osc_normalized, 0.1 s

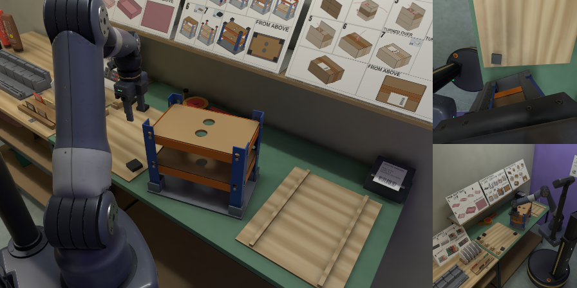R 322 414 218, 0 -1 -100, 82 58 -1, 54. Base. Camera 39 -499 817, 43 66 -62, 85 -53 2

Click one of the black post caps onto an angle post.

[-0.073, 0.104, -0.074, 0.001, -0.005, -0.013, 0.02, 0.000, 0.000, 0.000]
